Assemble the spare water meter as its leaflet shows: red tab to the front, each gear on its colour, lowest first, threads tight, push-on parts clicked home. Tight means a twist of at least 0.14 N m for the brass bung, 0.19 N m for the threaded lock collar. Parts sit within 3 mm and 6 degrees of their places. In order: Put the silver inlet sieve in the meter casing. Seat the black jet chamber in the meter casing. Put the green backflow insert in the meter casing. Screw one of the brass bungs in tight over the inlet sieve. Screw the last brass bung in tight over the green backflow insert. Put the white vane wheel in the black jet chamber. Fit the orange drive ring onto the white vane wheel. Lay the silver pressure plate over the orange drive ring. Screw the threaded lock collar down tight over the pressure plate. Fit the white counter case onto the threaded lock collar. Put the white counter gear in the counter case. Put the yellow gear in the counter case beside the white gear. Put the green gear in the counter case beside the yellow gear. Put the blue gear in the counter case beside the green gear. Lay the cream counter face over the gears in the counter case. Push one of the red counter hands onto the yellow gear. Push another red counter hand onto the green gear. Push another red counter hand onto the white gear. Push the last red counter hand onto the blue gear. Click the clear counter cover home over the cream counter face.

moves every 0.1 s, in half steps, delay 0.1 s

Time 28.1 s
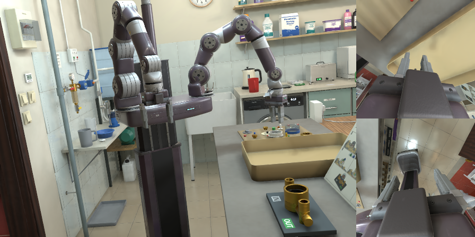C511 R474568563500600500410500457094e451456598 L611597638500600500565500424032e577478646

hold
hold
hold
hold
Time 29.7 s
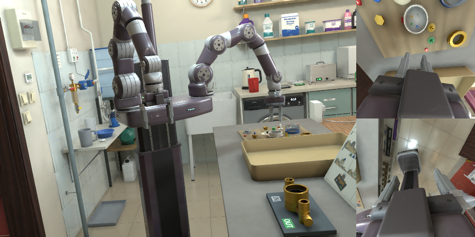C511 R474568563500600500410500457094e451455598 L622606684499600499596500472032e586489675

L528522632503462499500
L528522632503464499500
L527522631503466499500
L527524631503470499500
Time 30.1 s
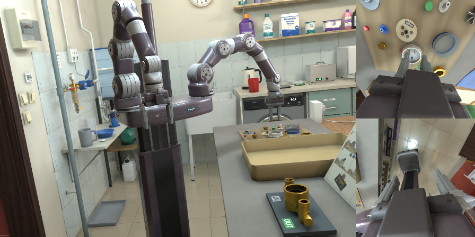C511 R474568563500600500410500457094e451455598 L629611712499600499600501499032e587502691

L525530621503472499500
L517538588504480497500
L510540555504490497500
L505526525
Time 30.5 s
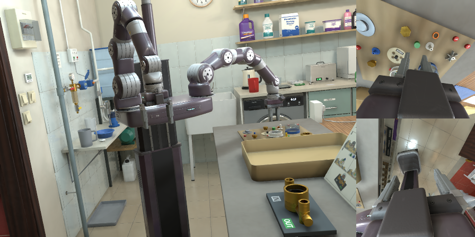C511 R474568563500600500410500457094e451455598 L633619732499600499599501514032e588518701

hold
hold
hold
hold
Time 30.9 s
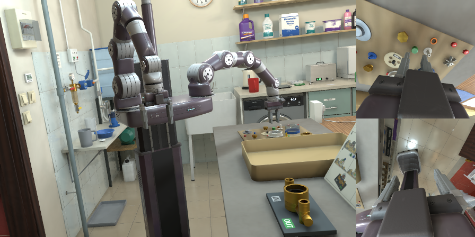C511 R474568563500600500410500457094e451455598 L633621733500600500599500514032e588520702

hold
L496500503500476500500
L493504505500454500500
L493512505500454500500
L494520503500466500500
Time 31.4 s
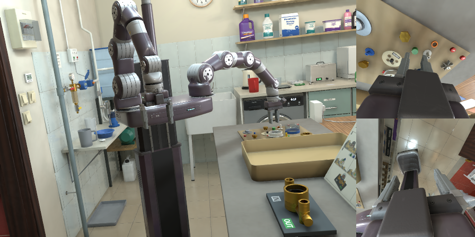C511 R474568563500600500410500457094e451455598 L633622734500600500594500534032e588521702

L495528502500480500500
L497528501501490498500
L498522499
L498514499
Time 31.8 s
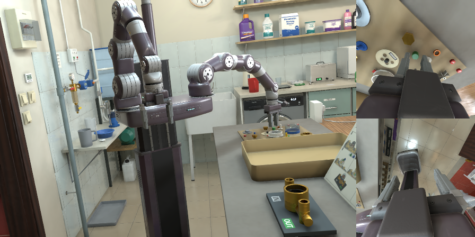C511 R474568563500600500410500457094e451455598 L632628734500600500588500547032e588526703

L498506499500500500500
L498502499
hold
L498498499500500500477
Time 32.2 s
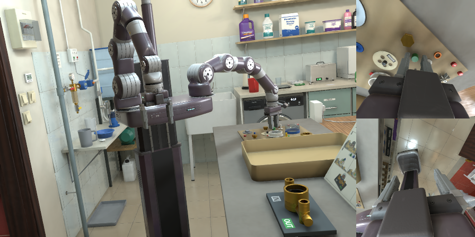C511 R474568563500600500410500457094e451455598 L632630734500600500588500547032e588528703

hold
hold
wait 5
L497498496
hold
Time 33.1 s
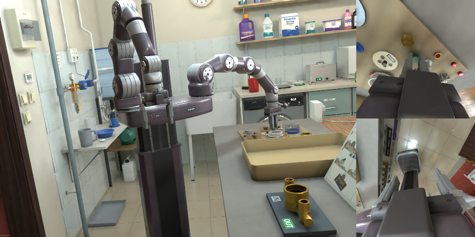C511 R474568563500600500410500457094e451455598 L632629734500600500588500547018e588527703

hold
hold
L496474498
L497448494
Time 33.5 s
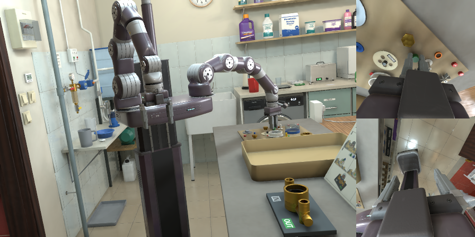C511 R474568563500600500410500457094e451455598 L632628734500600500588500547018e588525703

L492424476500504500500
L486416450500508500500
L478434416499514502500
L473460391499518502500
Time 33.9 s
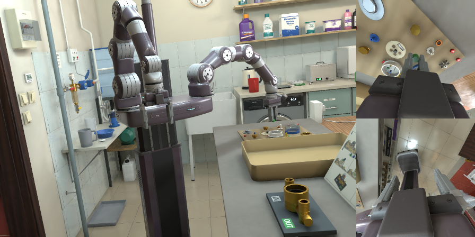C511 R474568563500600500410500457094e451455598 L630613724501600501591499542018e586506697

L471476381499520502500
L470480381499522502500
L468478380497524501500
L468478380497526501500
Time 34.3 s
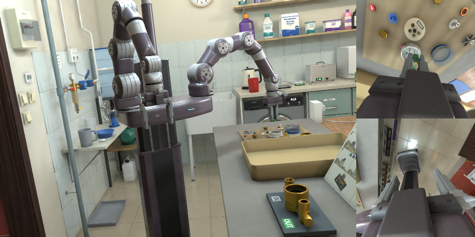C511 R474568563500600500410500457094e451455598 L623608699501600501596499527018e585493683

L470478381497530501500
L471480379499532502500
L469480378499532502500
L468480380497534501500
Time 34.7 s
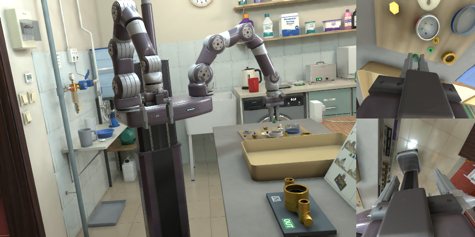C511 R474568563500600500410500457094e451455598 L617604673501600501600499504018e583485667

L469478382497536501500
L470478381497538501500
L470480383497540501500
L471480390497538501500
